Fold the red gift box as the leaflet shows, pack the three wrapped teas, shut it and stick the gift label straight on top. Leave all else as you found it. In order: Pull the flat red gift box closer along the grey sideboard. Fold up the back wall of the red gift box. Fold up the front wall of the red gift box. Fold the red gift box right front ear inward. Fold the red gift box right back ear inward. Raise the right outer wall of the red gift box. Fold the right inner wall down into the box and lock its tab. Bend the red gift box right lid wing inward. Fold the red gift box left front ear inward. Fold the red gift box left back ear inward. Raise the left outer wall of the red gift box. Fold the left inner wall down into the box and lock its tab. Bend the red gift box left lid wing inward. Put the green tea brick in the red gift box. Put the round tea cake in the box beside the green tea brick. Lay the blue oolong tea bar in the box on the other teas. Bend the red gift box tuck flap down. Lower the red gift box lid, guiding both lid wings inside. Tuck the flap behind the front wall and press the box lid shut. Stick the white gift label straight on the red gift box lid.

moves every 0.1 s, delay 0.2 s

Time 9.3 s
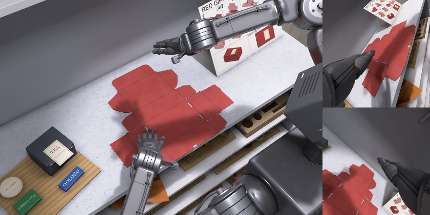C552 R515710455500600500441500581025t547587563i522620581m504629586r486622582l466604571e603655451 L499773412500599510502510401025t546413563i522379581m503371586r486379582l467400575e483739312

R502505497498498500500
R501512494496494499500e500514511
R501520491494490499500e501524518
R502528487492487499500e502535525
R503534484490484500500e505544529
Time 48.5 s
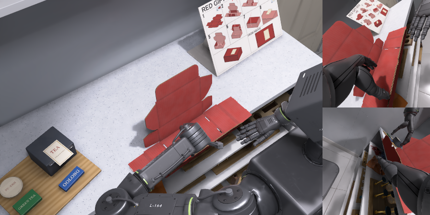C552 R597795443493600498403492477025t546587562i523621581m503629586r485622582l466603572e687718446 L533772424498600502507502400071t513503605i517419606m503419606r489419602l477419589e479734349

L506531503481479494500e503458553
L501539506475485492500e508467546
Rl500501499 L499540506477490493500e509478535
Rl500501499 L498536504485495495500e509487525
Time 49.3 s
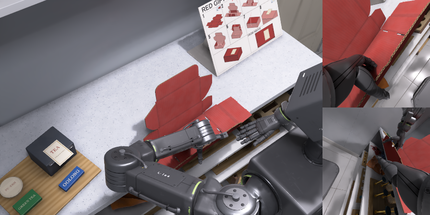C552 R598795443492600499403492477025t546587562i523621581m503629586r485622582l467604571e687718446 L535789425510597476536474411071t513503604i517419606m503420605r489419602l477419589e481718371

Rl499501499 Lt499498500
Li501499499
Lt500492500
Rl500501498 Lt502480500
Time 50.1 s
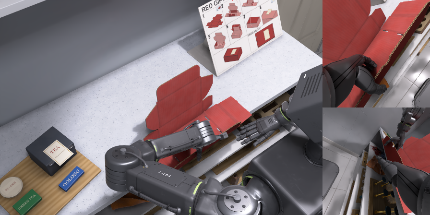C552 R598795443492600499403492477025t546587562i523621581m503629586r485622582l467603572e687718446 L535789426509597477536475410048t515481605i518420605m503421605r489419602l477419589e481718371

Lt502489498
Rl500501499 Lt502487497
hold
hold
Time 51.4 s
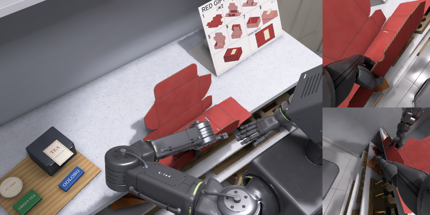C552 R597795443492600498403492477025t546587562i523621581m503629586r485622582l466604570e689722443 L535789426509597477536475410036t517469603i517420605m503421605r489419602l477419589e481718371

Re505536468
Re503542461
Re499547455
Re493552450
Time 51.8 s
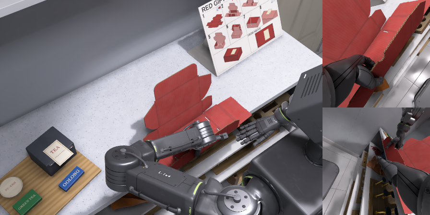C552 R597795443492600498403492477025t546587562i523621581m503629586r485622582l466604570e691732434 L535789426509597477536475410036t517469603i517420605m503421605r489419602l477419589e481718371

R501500500e490544456
Re491529471
hold
R499500500
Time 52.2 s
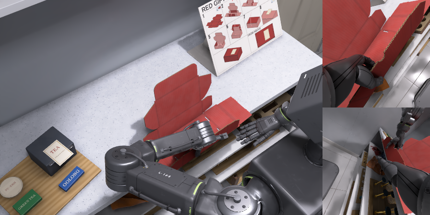C552 R598795443492600498403492477025t546587562i523621581m503629586r485622582l466604570e689747419 L535789425509597477536475410036t517469603i518420605m503420605r489419602l477419589e481718371

hold
hold
R492499516500495499500
R484499532500490498500
R477498545500486498500
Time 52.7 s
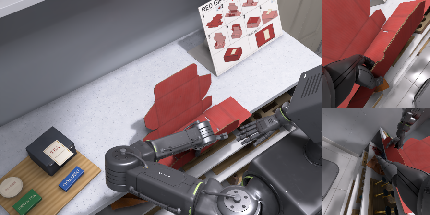C552 R598795443493600499403492477025t546587562i523621581m503629586r485622582l466604570e688748419 L535789425509597477536475410036t517469603i518420605m503420605r489419602l477419589e481718371

R473498549500484498500e458509549
R468498546501482498500l499499501e454504551
R463497541501482498500e451498552
R457498529501483498500l497500499e450496548 Lt500499500i501504501m501501501
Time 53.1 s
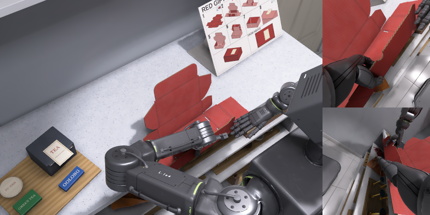C552 R591795456495600497408494462025t546587562i523621581m503629586r485622582l468604571e675751434 L535789426509597477536475410035t517467603i517419605m503420605r489419602l477419589e481718371

R453499516501485498500e451495541 Lt500499500i501503501m501501501
R452500500501489499500r498502498l498500499e457495532
R454501488501492500500l498501498e464495524
R466502485r498505494e475497514
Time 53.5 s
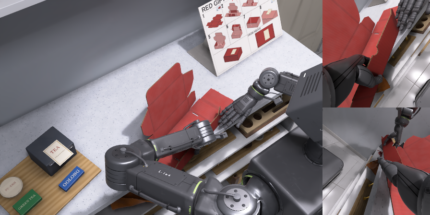C552 R578795466497600497416496445025t546587562i523621581m503629586r487619585l467602573e660749448 L535789426509597477537476410034t518464602i516416604m502418604r489419602l477419589e481718371

R482501491501498499500r499504495l499501498e487497507 L502506496497501498500i502501501
R506499509501502499500r500501499l499503497e504493503
R526496526501506498500r501500500l499504496 Lm501500501
R539494541501509498500r501499501 Li502502500
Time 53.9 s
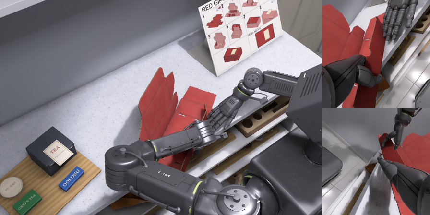C552 R568795463497600498419497442025t546587562i523621581m503629586r484622581l467599575e655748452 L535789426509597477537475410033t518463602i515416605m502419605r489419602l477419589e481718371

R545492547501511498500l499502498
R542492549501512497500l500501500 Li501501500
R534491550502514496500l501500500
R511491548502517494500l501499501
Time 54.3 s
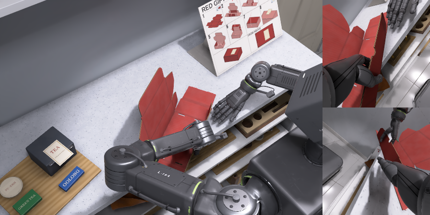C552 R580793476499600499414499450025t546587562i523621581m503629586r485622582l466604571e663742453 L535789426509597477537475410033t518464602i515416604m503419605r489419602l477419589e481718371

R488491544503519493500
R467492539503520491500
R457493532504518491500e455498519
R455497514503508494500e458496517
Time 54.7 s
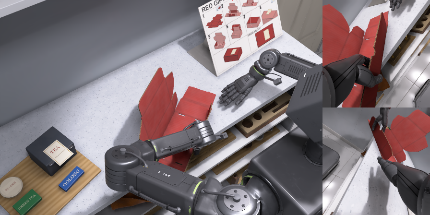C552 R583791491505600500406505466025t546587562i523621581m503629586r485622582l466603571e658741456 L535789426509597477537475410033t518464602i515416604m502419605r489419602l477419589e481718371

R459501495502497498500e467498511
R476504480500487503500
R495506473498482507500
R509508469497479509500
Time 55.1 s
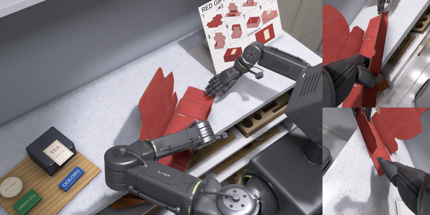C552 R570790496512599502404512474025t546587562i523621581m503629586r485622582l466603571e646740460 L535789426509597477537475410033t518464602i515416604m502419605r489419602l477419589e481718371

R514509465496479509500
R511509459497481507500
R507508454497485505500i501501499
R498507454499490503500
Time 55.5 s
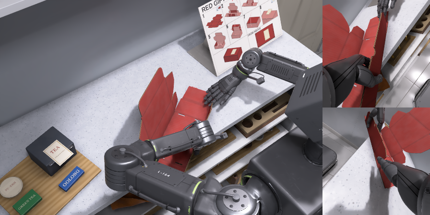C552 R572792486502600501412502453025t546587562i521620582m503629586r485622582l466603571e652742457 L535789426509597477537475410033t518464602i515416604m502419605r489419602l477419589e481718371

R491506458499494501500i502499501
R483505463i504499501
R476504467i507501498
R472504470t499500500i509503497
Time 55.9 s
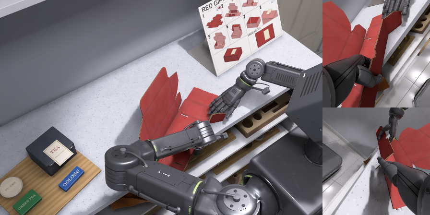C552 R571795472498600499417498444024t546587562i515618584m503629586r485622582l466603571e655745455 L535789426509597477537475410029t518464602i515421605m503422605r489419602l477419589e481718371

R471503473i510504495m500501499
R478502480i509503496m501500500
Rt502500500i509502496 Li501497500
Rt502500500i507502497
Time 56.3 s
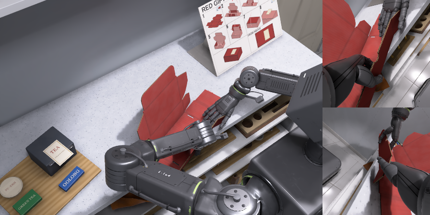C552 R564795464498600498417497444025t548586562i520619582m503630585r485622582l466603571e650748454 L535789425509597477537475410030t518465602i515422605m503422605r489419602l477419589e481718371

Ri505503496
Rt496502501i504503496
Rt493503501
Rt490504501i501500500
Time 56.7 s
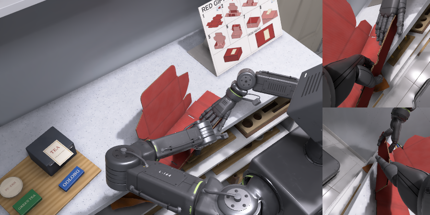C552 R562795462497600497418496443028t553585562i529623577m504629586r485622582l466603571e649748454 L535789426509597477537475410030t518465602i514421605m503422605r489419602l477419589e481718371

Rt490504500i499499502
Rt491503500i498498503
Ri497498503
Rt494502500i497498503
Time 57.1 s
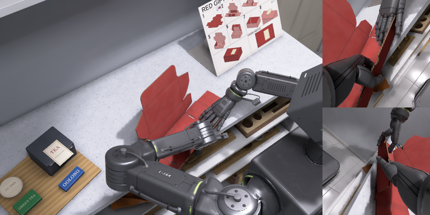C552 R562795462497600497418496443027t548587562i530623577m504629586r485622582l466603571e649748454 L535789426509597477537475410031t518465602i514421605m503421605r489419602l477419589e481718371

Ri497498503
Rt496502500i496498503 Li501499500
Rt497501500i495498503
Rt497501500i495498503
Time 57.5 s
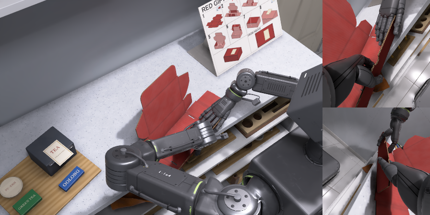C552 R562795462497600497418496443024t545588562i526620581m504629586r485622582l466603571e649748454 L535789425509597477537475410031t518465602i514421605m503421605r489419602l477419589e481718371

Rt496501500i496499502
hold
hold
Rt495502500i501502498
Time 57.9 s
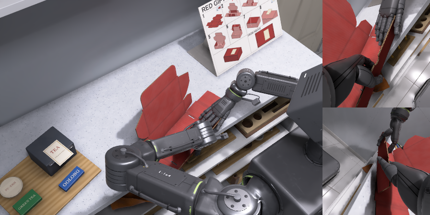C552 R562795462497600497418496443024t546588562i520619584m504629586r485622582l466603571e649748454 L535789425509597477537475410031t518465602i514421605m503421605r489419602l477419589e481718371

Ri502502497
Rt496501500i502501499
Rt498501500i502501499
hold
